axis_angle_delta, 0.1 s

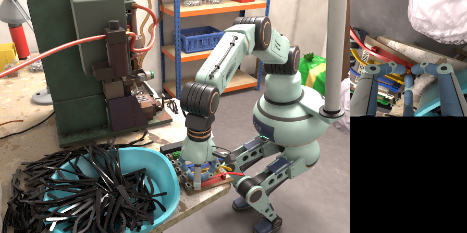R 547 358 25, 1 0 -100, 100 1 1, 15, tips 0 -15 133, 14 8 132, -14 8 133. Base. Camera 848 926 593, -34 -80 -49, -92 40 -3

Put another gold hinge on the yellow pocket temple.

position: 0.0 0.0 0.5; gripper: 1.5; thumb: 0.0 0.0 0.0; index: 0.0 0.0 0.0; middle: 0.0 0.0 0.0
base: 0.0 0.0 0.0
